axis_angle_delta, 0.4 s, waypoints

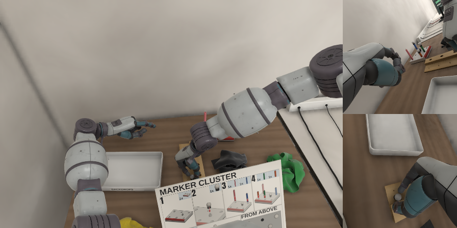R 610 66 39, -25 -19 -95, 77 55 -32, 13, tips 21 35 153, 23 82 155, 9 54 93. L 824 250 120, 16 -47 -87, -27 83 -49, 0, tips 44 -96 117, 40 -136 150, 8 -50 80. Base. Camera 28 240 931, 73 -14 -66, -24 -97 -6

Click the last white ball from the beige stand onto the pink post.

right position: 0.0 0.0 -0.3; rotation: 0.23 -0.97 -0.08 0.1; gripper: 1.0; thumb: 0.0 0.3 0.0; index: 0.0 -0.3 0.0; middle: 0.0 0.0 0.0
left position: 0.0 0.0 0.0; thumb: 0.0 0.0 0.0; index: 0.0 0.0 0.0; middle: 0.0 0.0 0.0
base: 0.0 0.0 0.0
